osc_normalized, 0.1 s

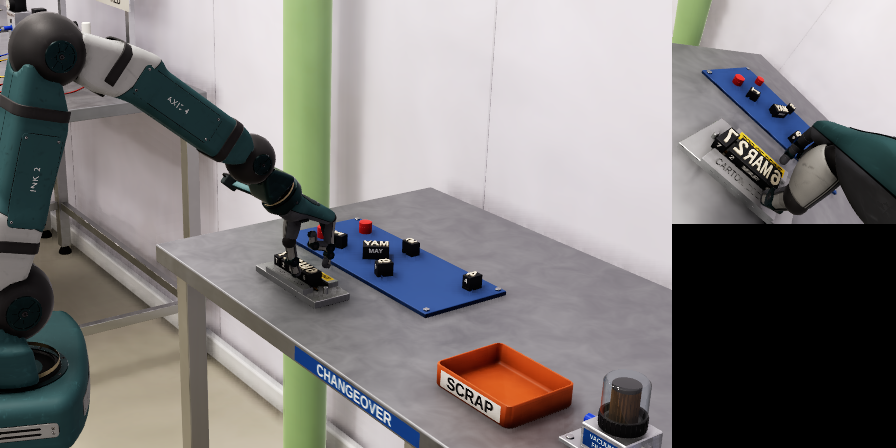R 521 196 50, 4 2 -100, 93 35 4, 27, tips 16 17 125, 15 74 126, 7 45 64. Camera 161 -1451 736, 22 91 -34, 97 -23 2

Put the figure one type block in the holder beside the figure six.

[0.010, 0.019, 0.050, -0.016, 0.014, 0.028, 0.48, 0.000, 0.000, 0.000, -0.001, -0.008, -0.003, 0.000, 0.002, 0.009]
